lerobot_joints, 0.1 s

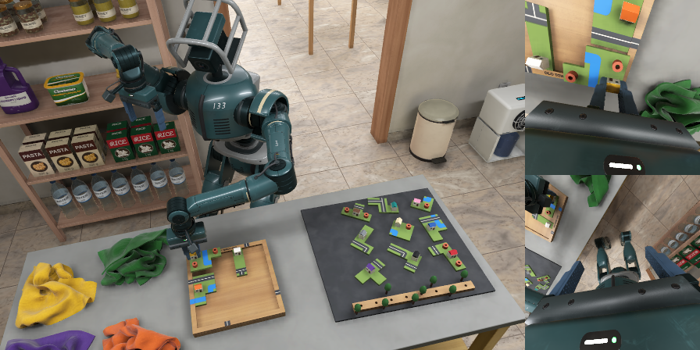R joints 148 17 -107 86 -35 98 -115, 350 -42 406, 0 0 -100, 0 -100 0, 110. L joints 95 36 -100 86 -86 83 91, 520 182 73, -1 1 -100, 66 -75 -1, 21. Torso joints 366. Base. Camera 1008 798 1090, -60 -40 -69, -49 87 -8
{"right_j1.pos": 148.5, "right_j2.pos": 17.3, "right_j3.pos": -106.8, "right_j4.pos": 86.5, "right_j5.pos": -35.4, "right_j6.pos": 98.1, "right_j7.pos": -115.4, "right_grip.pos": 100, "left_j1.pos": 94.6, "left_j2.pos": 35.7, "left_j3.pos": -100.5, "left_j4.pos": 85.7, "left_j5.pos": -85.6, "left_j6.pos": 83.0, "left_j7.pos": 91.0, "left_grip.pos": 19, "t1.pos": 365.6, "forward.pos": 0.0, "left.pos": 0.0, "turn_left.pos": 0.0}

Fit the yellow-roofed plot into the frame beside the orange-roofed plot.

{"right_j1.pos": 148.6, "right_j2.pos": 17.3, "right_j3.pos": -106.7, "right_j4.pos": 86.1, "right_j5.pos": -35.3, "right_j6.pos": 98.4, "right_j7.pos": -115.5, "right_grip.pos": 100, "left_j1.pos": 94.4, "left_j2.pos": 35.6, "left_j3.pos": -101.1, "left_j4.pos": 85.7, "left_j5.pos": -85.8, "left_j6.pos": 82.1, "left_j7.pos": 91.0, "left_grip.pos": 0, "t1.pos": 363.5, "forward.pos": 0.0, "left.pos": 0.0, "turn_left.pos": 0.0}
